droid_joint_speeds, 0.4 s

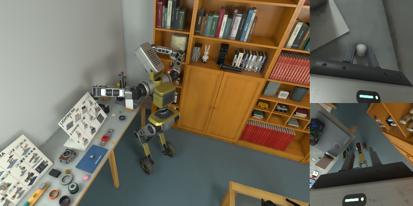R joints 123 57 -95 113 -64 104 65, 360 -230 311, 0 0 -100, -11 -99 0, 42. L joints 94 52 -124 76 -100 68 -65, 496 450 17, 2 34 -94, 100 -7 0, 34. Torso joints 322. Base. Camera -973 930 1227, 58 -53 -62, -65 -76 3

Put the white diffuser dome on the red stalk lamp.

[0.00, 0.00, 0.00, 0.00, 0.00, 0.00, 0.00, 0.62, 0.27, 0.17, 0.08, 0.19, 0.07, 0.20, -0.45, 1.00, 0.000, 0.000, 0.000, 0.000]
